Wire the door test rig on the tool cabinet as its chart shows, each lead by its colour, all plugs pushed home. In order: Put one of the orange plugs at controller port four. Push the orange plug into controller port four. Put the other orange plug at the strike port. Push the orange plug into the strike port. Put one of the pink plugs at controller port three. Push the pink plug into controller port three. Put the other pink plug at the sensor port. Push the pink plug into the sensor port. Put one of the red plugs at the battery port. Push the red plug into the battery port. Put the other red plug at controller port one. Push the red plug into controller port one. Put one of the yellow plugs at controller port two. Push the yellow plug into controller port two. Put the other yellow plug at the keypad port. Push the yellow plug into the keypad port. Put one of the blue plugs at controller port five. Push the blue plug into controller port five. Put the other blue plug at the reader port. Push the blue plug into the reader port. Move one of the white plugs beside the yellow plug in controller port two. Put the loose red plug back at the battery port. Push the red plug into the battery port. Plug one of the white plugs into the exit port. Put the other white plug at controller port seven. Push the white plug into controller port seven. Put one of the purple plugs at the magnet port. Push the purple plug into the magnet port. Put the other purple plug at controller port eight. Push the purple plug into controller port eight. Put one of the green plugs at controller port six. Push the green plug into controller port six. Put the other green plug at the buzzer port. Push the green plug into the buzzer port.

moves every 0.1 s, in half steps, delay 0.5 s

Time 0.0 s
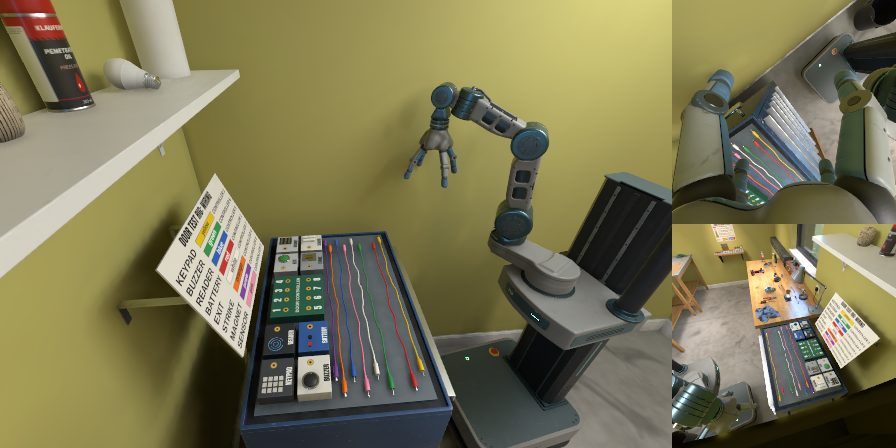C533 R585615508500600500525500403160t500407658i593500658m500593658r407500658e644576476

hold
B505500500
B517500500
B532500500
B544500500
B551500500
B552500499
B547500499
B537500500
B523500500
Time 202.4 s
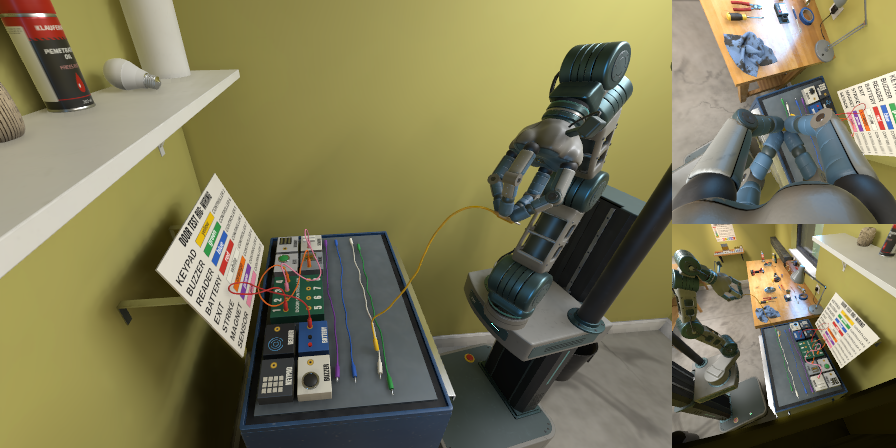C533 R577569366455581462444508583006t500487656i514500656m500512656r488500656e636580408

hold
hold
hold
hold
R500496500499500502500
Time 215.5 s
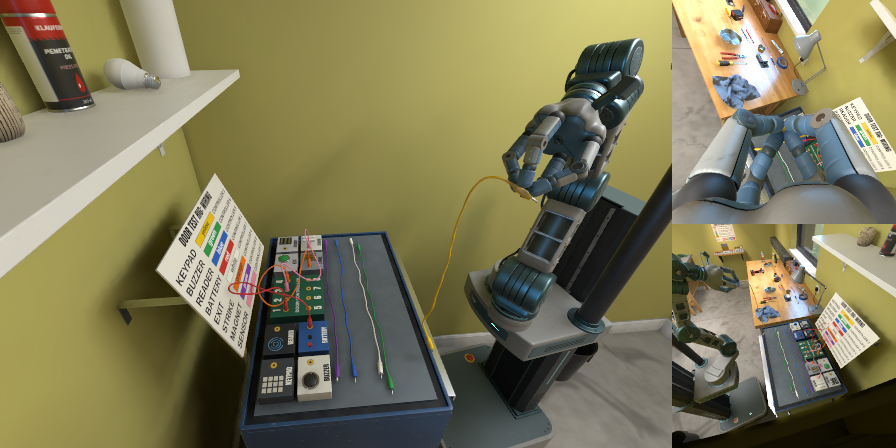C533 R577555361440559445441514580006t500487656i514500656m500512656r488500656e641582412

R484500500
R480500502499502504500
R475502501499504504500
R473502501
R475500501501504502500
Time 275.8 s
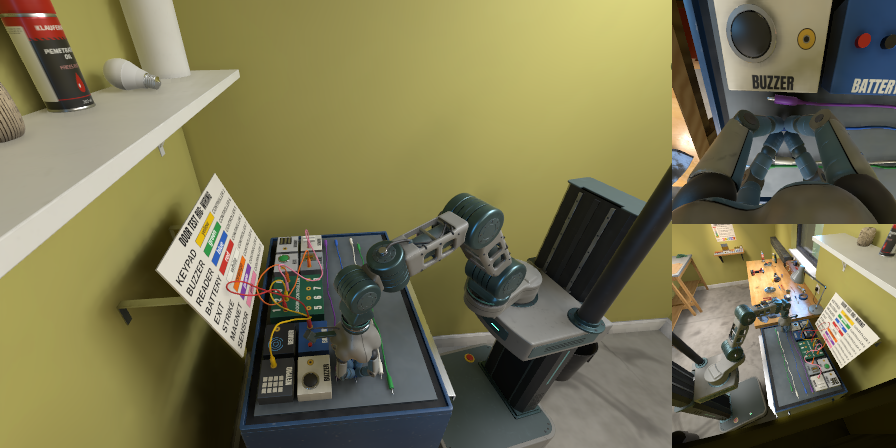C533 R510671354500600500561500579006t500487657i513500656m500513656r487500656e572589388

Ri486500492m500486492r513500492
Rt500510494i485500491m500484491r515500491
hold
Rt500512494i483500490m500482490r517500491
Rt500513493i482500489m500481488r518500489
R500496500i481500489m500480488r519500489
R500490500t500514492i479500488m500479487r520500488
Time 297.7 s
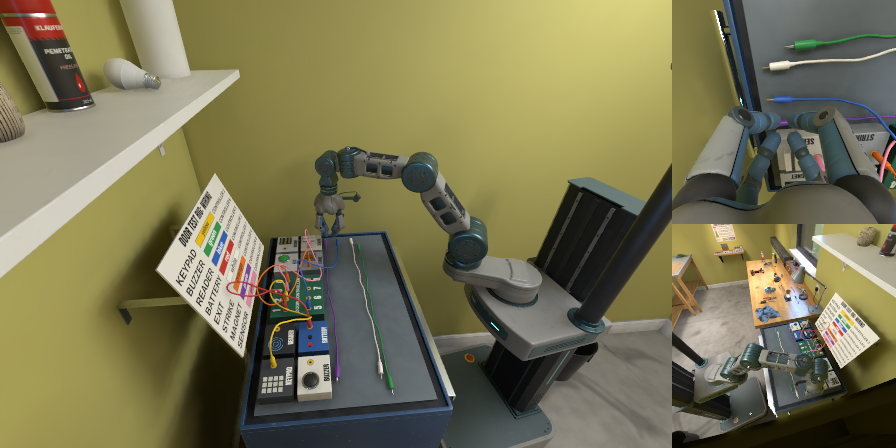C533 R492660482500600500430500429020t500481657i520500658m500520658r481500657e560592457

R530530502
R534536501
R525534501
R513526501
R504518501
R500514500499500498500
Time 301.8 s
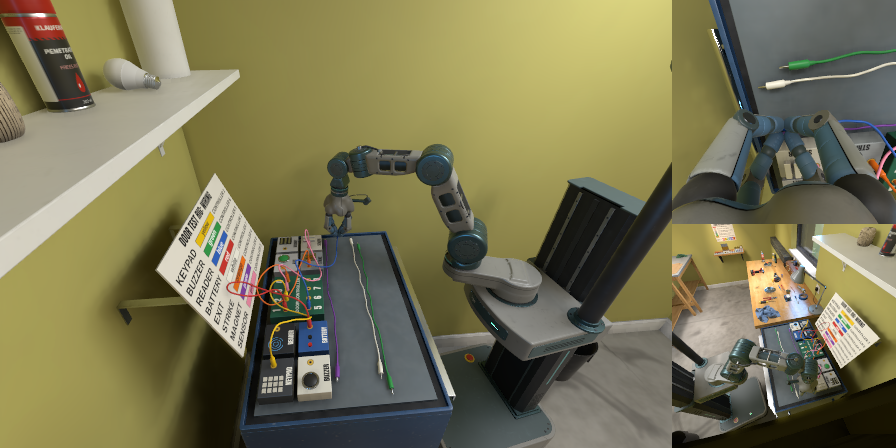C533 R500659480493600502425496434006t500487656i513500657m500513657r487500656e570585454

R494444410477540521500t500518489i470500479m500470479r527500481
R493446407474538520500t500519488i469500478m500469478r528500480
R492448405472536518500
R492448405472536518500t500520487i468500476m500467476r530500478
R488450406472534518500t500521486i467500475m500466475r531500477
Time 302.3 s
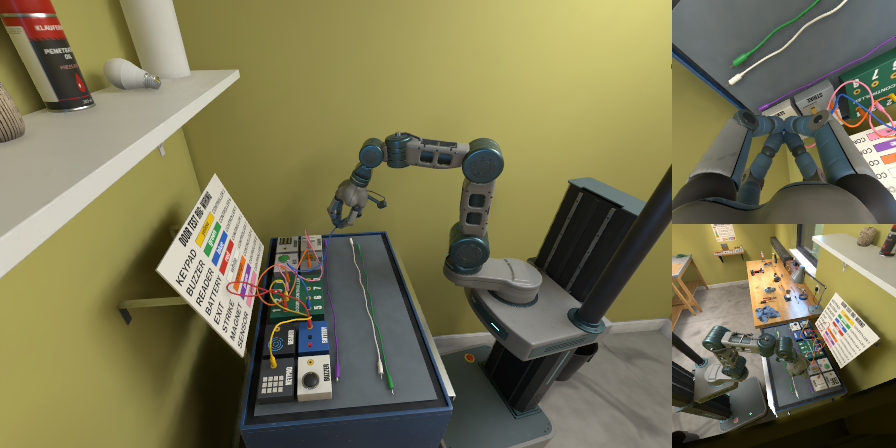C533 R502637461462593505411466469006t500487656i513500657m500513657r487500656e594576439

R481456403474530518500i466500474m500466474r532500476
R473462404474528518500t500522485i465500473m500465473r533500475
R467470403476524517500t500523485i464500472m500464472
R462476403480520516500t500523484i463500471m500463471r534500473
R458480402480518516500t500524483i462500469m500462469r535500472
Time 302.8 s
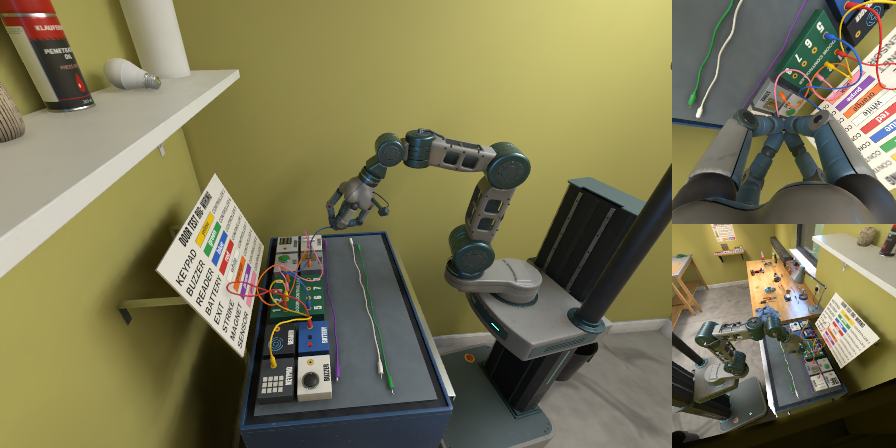C533 R500623436448585500415448511006t500487656i513500657m500513657r487500656e605576431

R456478402480518518500
R457480404480518518500t500525482i461500467m500461467r537500470
R455482407480518518500
R447494413480514518500
R434508427485510519500
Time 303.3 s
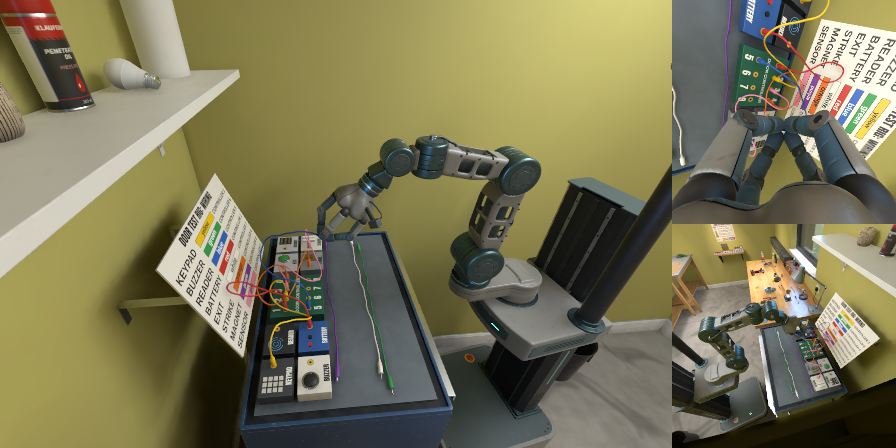C533 R492614410435576496429442541006t500487656i513500657m500513657r487500656e605576423

R424522442489506520500
R421534454493504519500
R428544466494502516500
R444554478496502514500
R464558489497500511500
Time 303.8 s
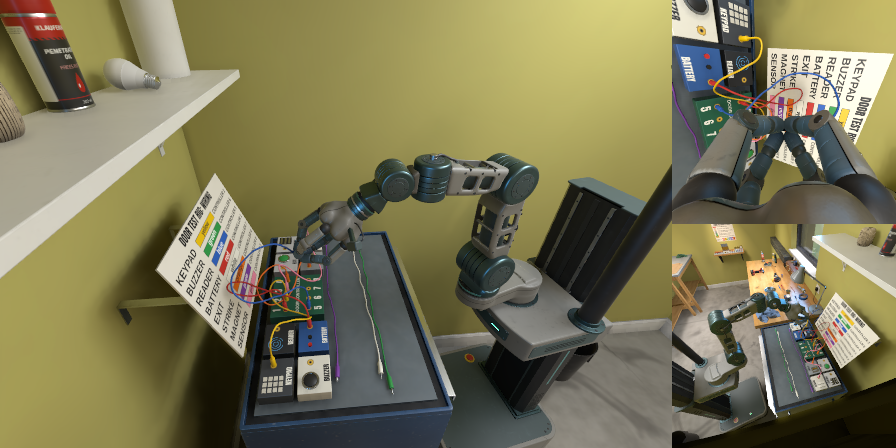C533 R479610386424565493446443562006t500487656i513500657m500513657r487500656e598576412

R478562496500500508500
R485554500502500506500
R492540500
R496522501
R499508502
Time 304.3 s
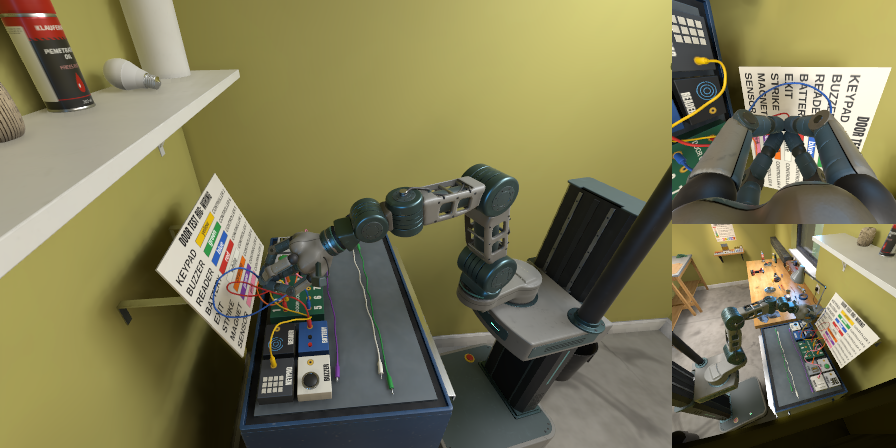C533 R461621375416554492456441567006t500487656i513500657m500513657r487500656e584579404

hold
hold
R492506508
R485514519499500502500
R478526527
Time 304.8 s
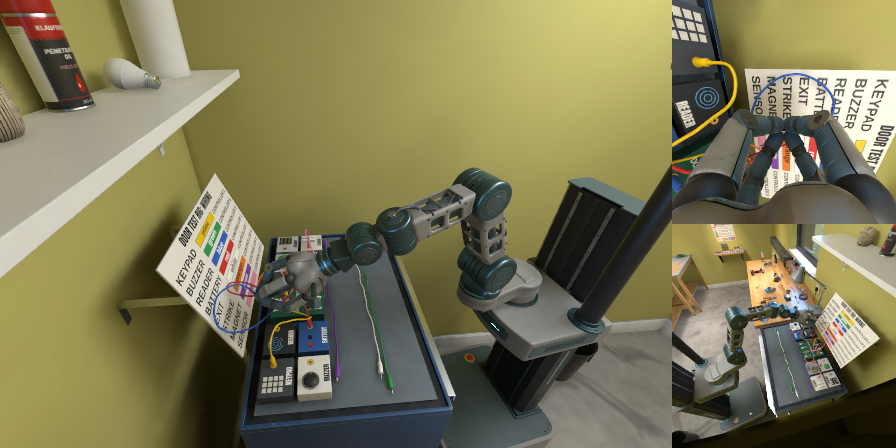C533 R458631374414551492458439567006t500487656i513500657m500513657r487500656e580581402

R478536527
R486548518
R496558507
R504558501
R510554497
R513548494
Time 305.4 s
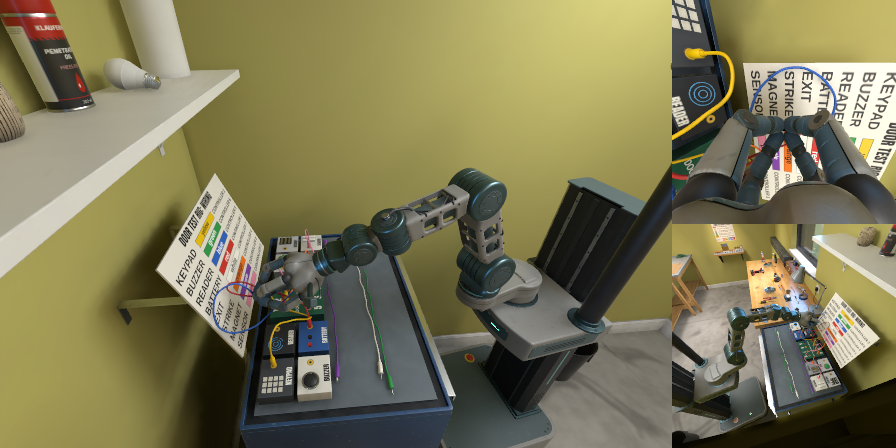C533 R455634378414550492459439567006t500487656i513500657m500513657r487500656e577582404

R517542493
R517534495
R516528500
R511520501
R506514500
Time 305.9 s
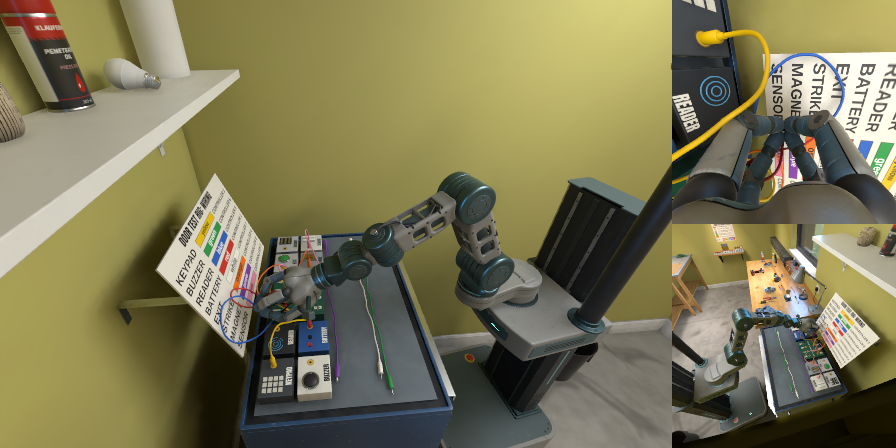C533 R454648380414550492459439567006t500487656i513500657m500513657r487500656e573584403

hold
R502502501
hold
hold
hold
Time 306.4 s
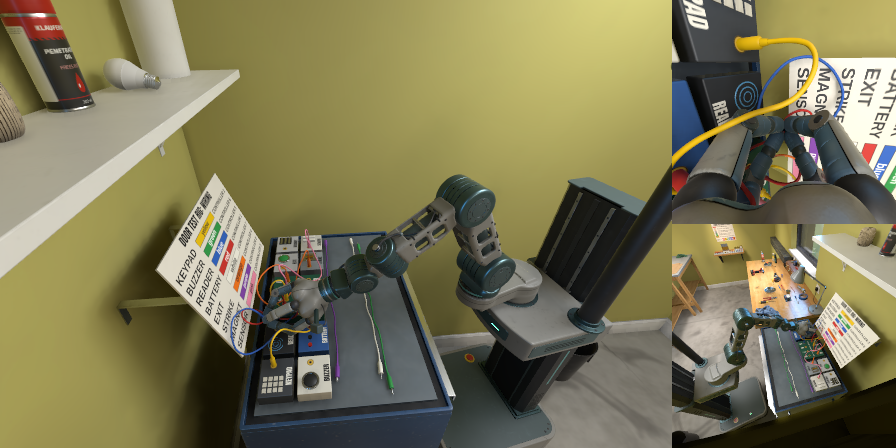C533 R458656379414550492459439567006t500487656i513500657m500513657r487500656e572585401

R502504501500498500500
R505510503
R507512502
R507512502
R506510500
R504508501
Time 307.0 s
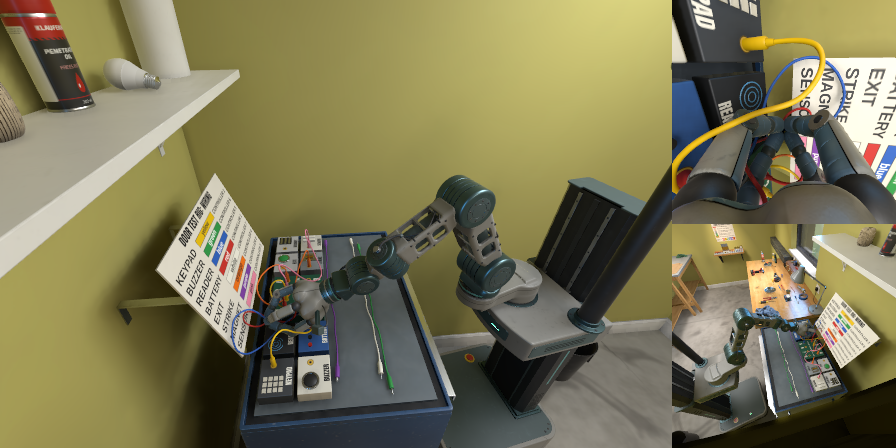C533 R459657379414550492458439567006t500487656i513500657m500513657r487500656e572585401

R502506501
hold
hold
R504508501
R504510501
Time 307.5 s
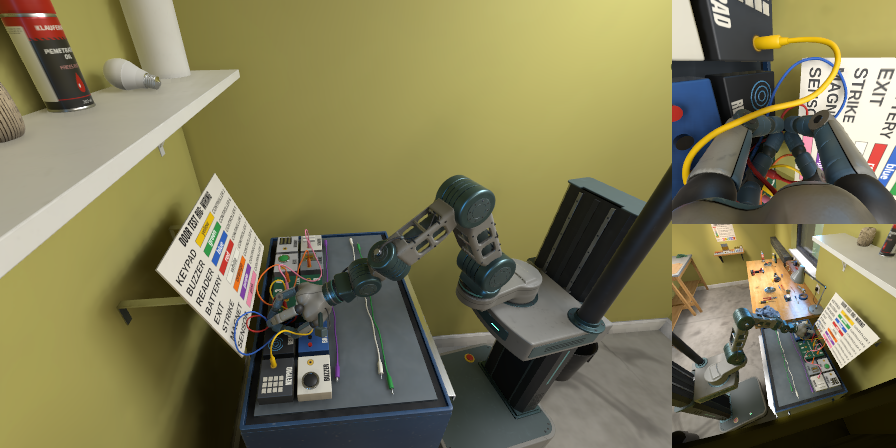C533 R460660379414550492458439567006t500487656i513500657m500513657r487500656e572585401

hold
hold
R504506501
R504504501
R504502501
hold
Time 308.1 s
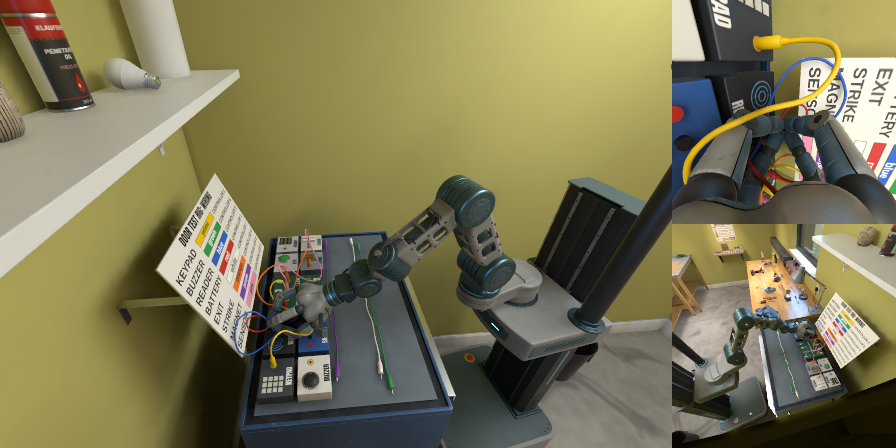C533 R460660379413549492459439567006t500487656i513500657m500513657r487500656e572585401

R504504501
R502506501
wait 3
R502504499
R501504498
R501502496
R500502494
hold
hold
R502502499
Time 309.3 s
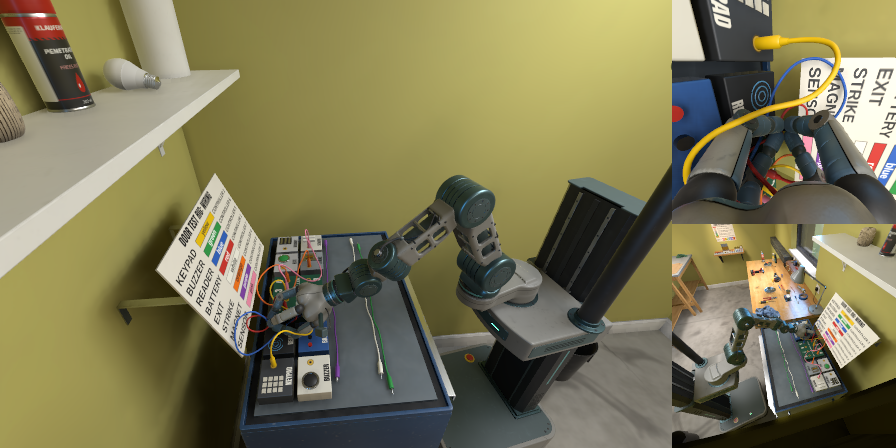C533 R460660379414550492458439567006t500487656i513500657m500513657r487500656e572585401

R502504501
hold
hold
Rt500496500i474500483m500474483r496500499
Rt500494500r493500500
Rt500493500
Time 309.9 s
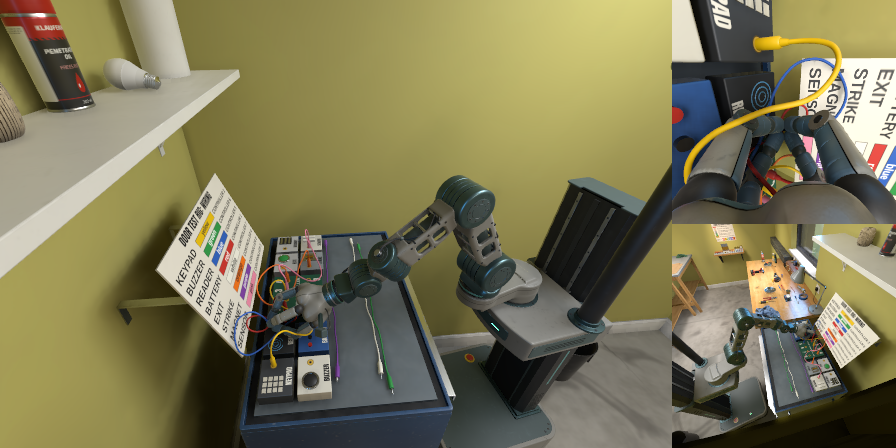C533 R460660379414550492458439567006t500487656i513500657m500513657r487500656e572585401

Rt500495501r492500501
Rt500501500r498500500
Rt500504500i477500486m500477486r501500500
hold
hold
hold
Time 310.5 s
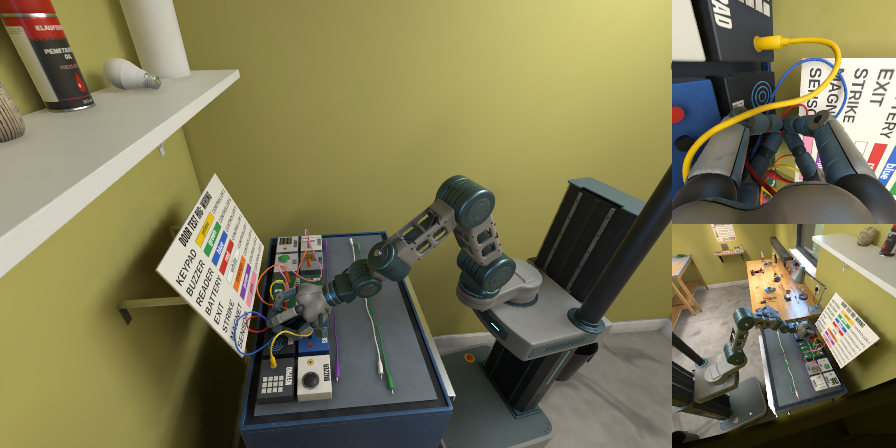C533 R460660379414550492458439567011t500483656i513500657m500513657r483500655e572585401

hold
hold
hold
hold
hold
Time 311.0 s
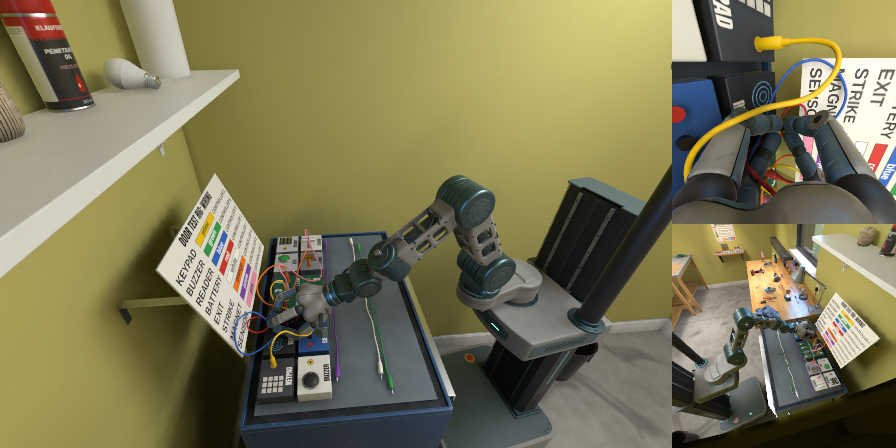C533 R460660379414550492458439567009t500485656i513500657m500513657r482500655e572585401

hold
hold
hold
hold
hold
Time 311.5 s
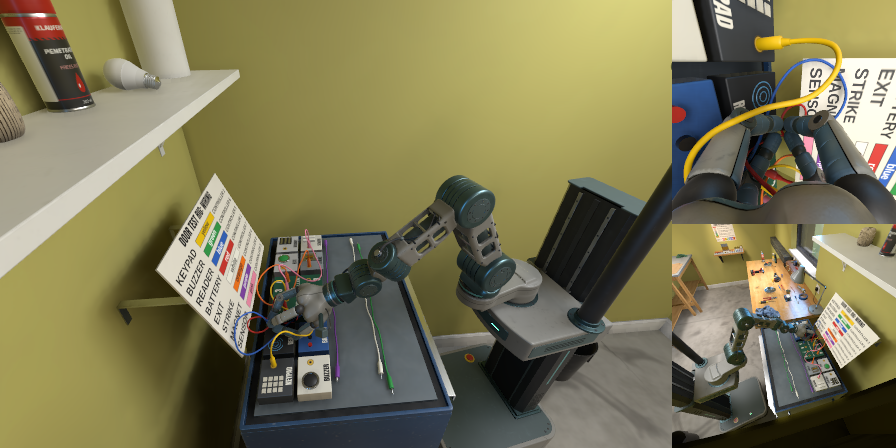C533 R460660379414550492458439567009t500485656i512500657m500513657r482500655e572585401

hold
hold
hold
hold
hold
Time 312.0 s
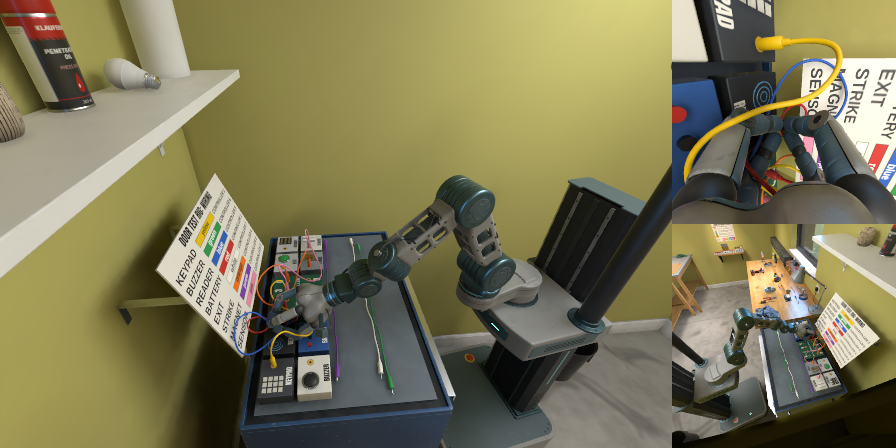C533 R461660379414550492458439567009t500485656i512500657m500513657r482500655e572585401

R502498501
R505496503499500498500
R511494503
R515492502501500496500
R517494501501500496500
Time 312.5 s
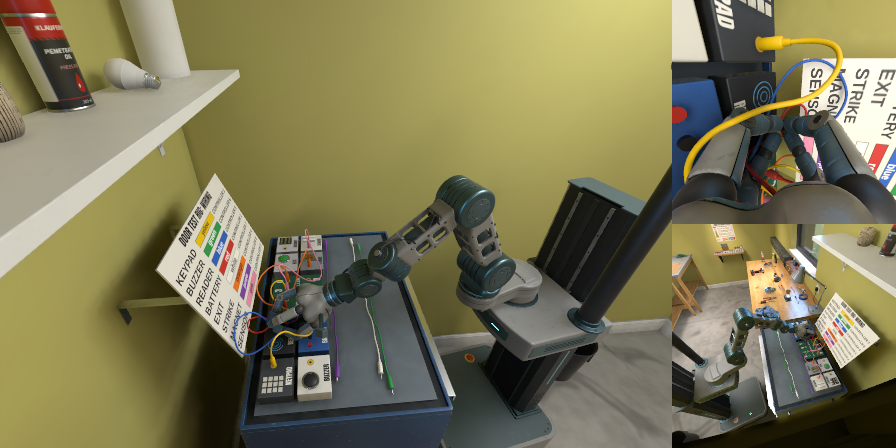C533 R461660379414550492458439567009t500485656i512500657m500513657r482500655e572585401

R515496500501500496500
R513496501
R511498501499500498500
R509500502499500498500
hold
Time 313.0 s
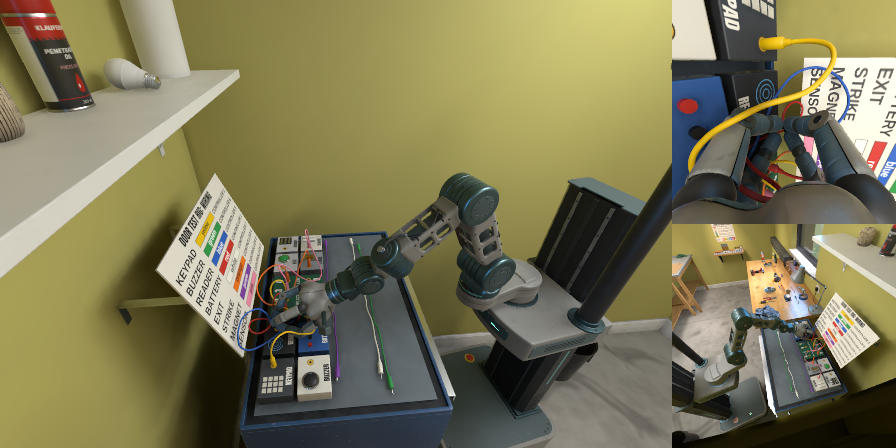C533 R463659379415552492456440567009t500485656i512500657m500513657r482500655e574584402

hold
R500498500
hold
Rt500505502r507500500
hold
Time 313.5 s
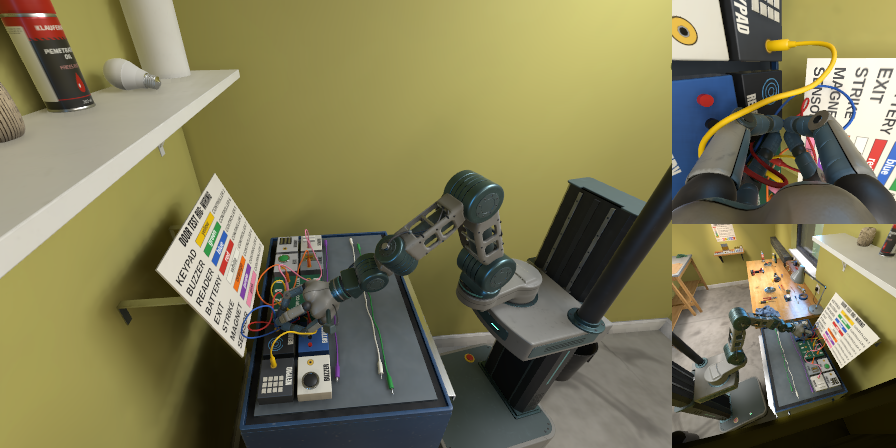C533 R466659380416554492455441567009t500485656i512500657m500513657r482500655e576582402

R500500500r507500500
Rr507500500
Rr504500501
Rr503500501
hold
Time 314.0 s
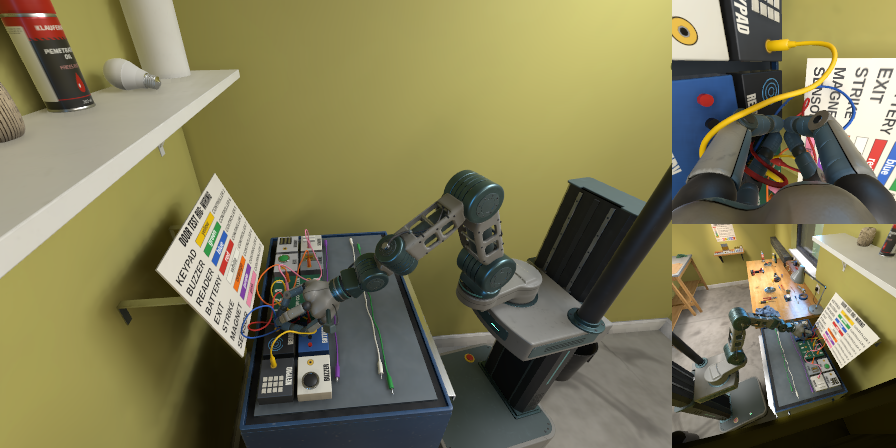C533 R466659380416554492455441567007t500487657i512500657m500513657r485500656e577582402

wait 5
R500502500
R500504500
R500506500
R500508500
R502510501
R502510501
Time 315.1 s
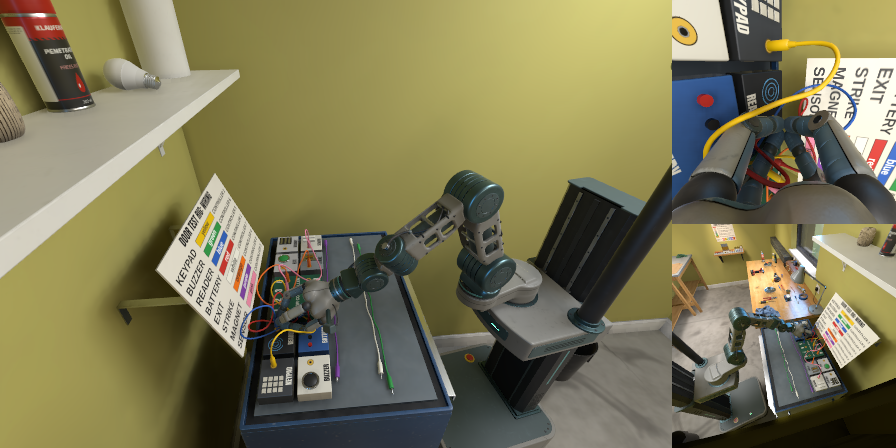C533 R466659380416554492455441567006t500488658i512500657m500513657r489500658e576582402

hold
R500508500
hold
hold
R500502500
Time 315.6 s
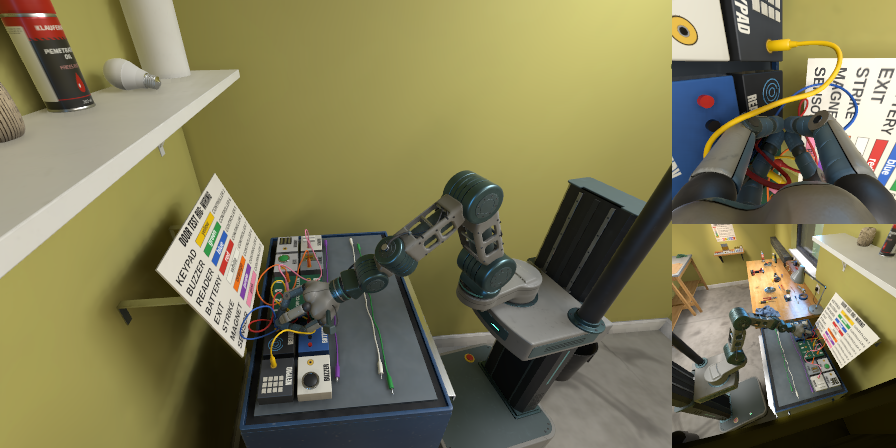C533 R466660380416554492455440567006t500488658i512500657m500513657r489500658e576583402

R500498500
hold
hold
hold
hold
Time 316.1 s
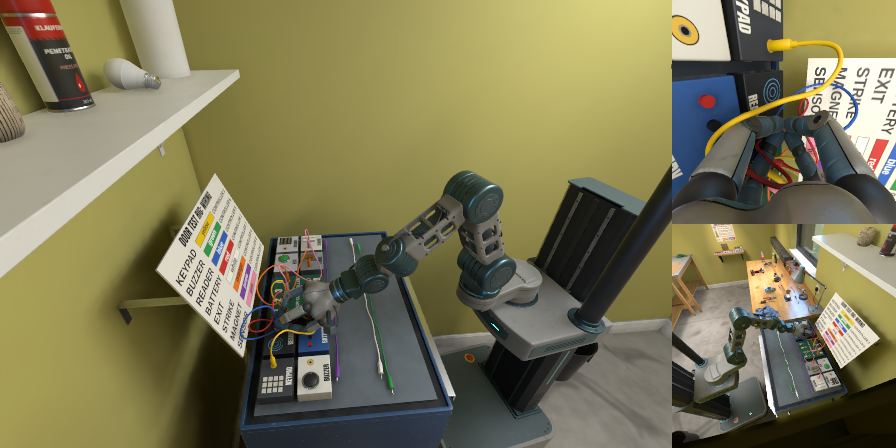C533 R466660380416553492456440567006t500488658i512500657m500513657r489500658e576583402

hold
R500498500
R500496500
hold
hold
hold
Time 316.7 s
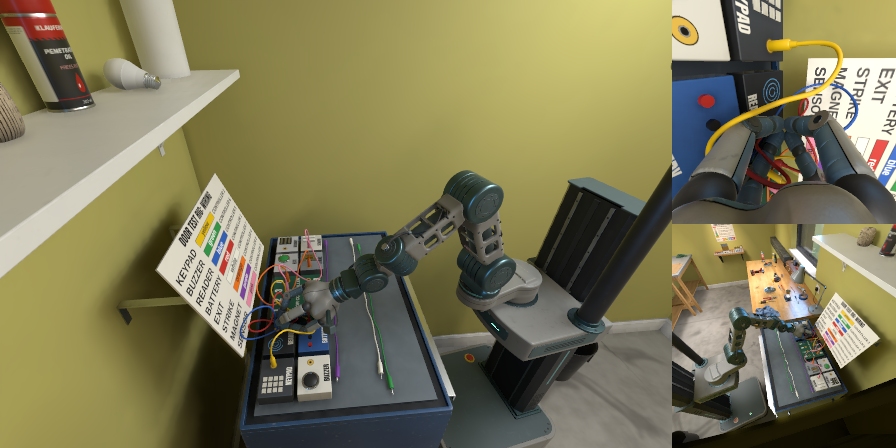C533 R466659380416554492455441567006t500488658i512500657m500513657r489500658e576583402

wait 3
R501504502
R501506502
R502508499
R502510499
R500512500
R500512500
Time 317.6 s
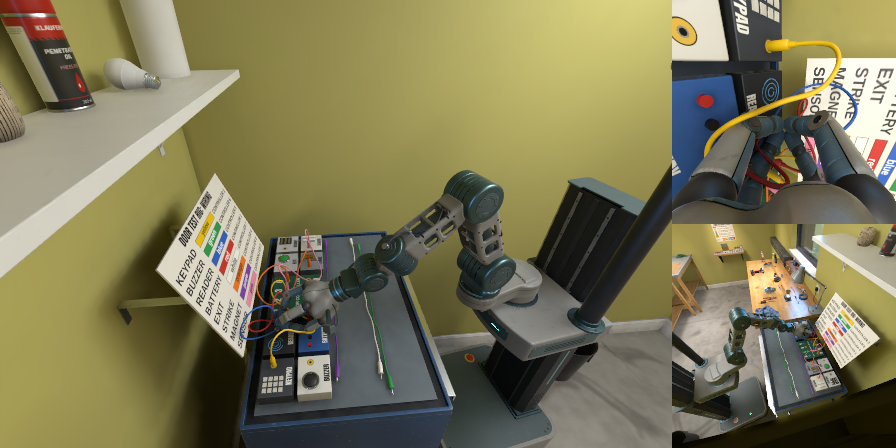C533 R466659380416554492455441567006t500488658i512500657m500513657r489500658e576583402

hold
hold
hold
Rt500489499i512500501m500511501r487500499
R501504502t500487499i516500500m500515500r483500498
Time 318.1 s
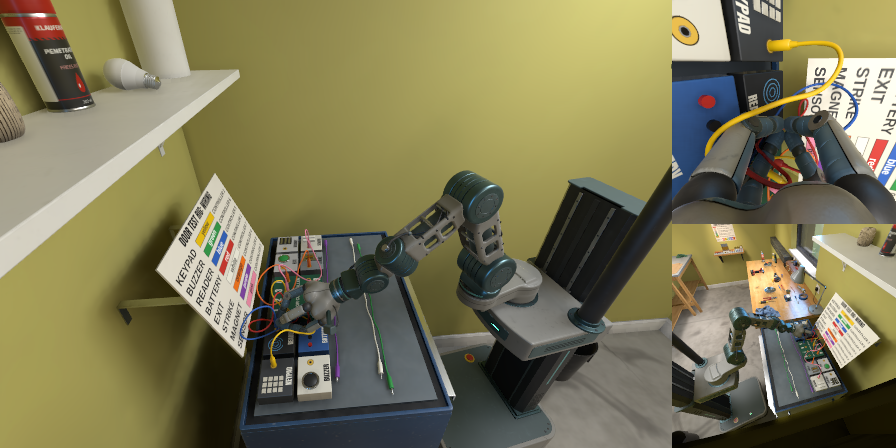C533 R466660380416553492456440567006t500488658i512500657m500513657r489500658e576583402

Ri518500501m500517501r482500498
R500500500i509500501m500509501r486500498
R502494499t500498500i501500500m500501500
R502492501499500498500i497500500r493500500
R501488502500500492500t500499500m500498500r496500501
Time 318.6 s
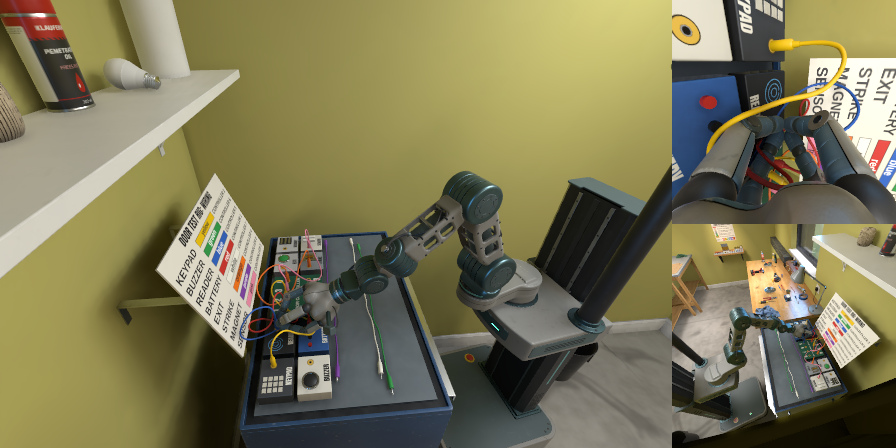C533 R466660380416554492455440567007t500487658i512500657m500513657r487500658e576583402

R496488501501500483500r498500502
R489484499502500470500m500499500r501500502
R485480500504500462500r503500502
R482474501503500458500r504500501
R481472499504500455500t500501500r505500501
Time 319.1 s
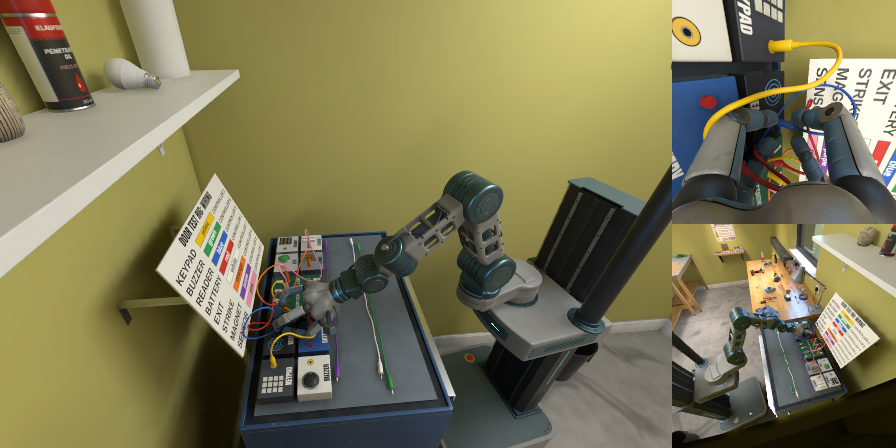C533 R466660379417555492454441567032t500475657i526500657m500526657r470500655e576583402

R481476497503500458500r504500500
R483484499502500462500r504500500
R491492498502500477500
R498498499
hold
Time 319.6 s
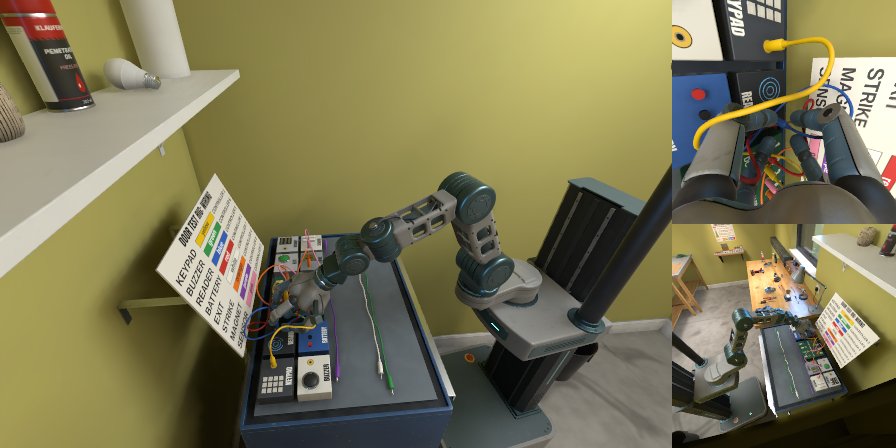C533 R463656380435575494440453565031t500475657i525500657m500525657r470500658e572585403

hold
R498502501
hold
hold
R498502499498498501500t500491500i509500500m500510500r491500500
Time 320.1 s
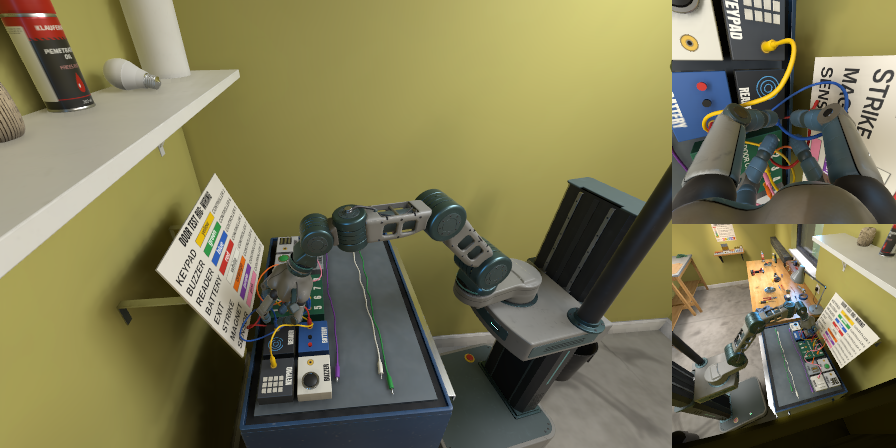C533 R461652379456590496430469564030t500476657i525500657m500525657r475500658e559594401

R496506499496498499500m500512500
R491510498494498500500m500512500
R489512497494498500500m500508500
R489514497494498500500
R491516496494498500500
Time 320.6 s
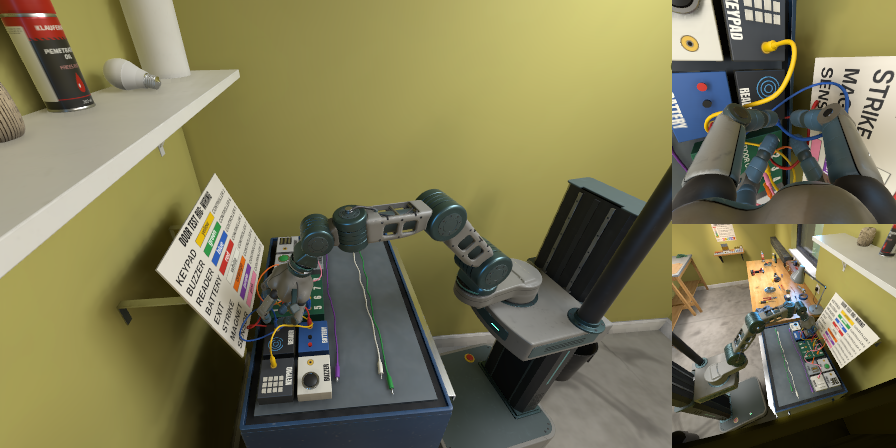C533 R461652379456590496430469564030t500476657i525500657m500525657r475500658e559594401

R493518498
R496520499m500500501
R498520499m500499501
R499518498m500498501
R501514498m500498500
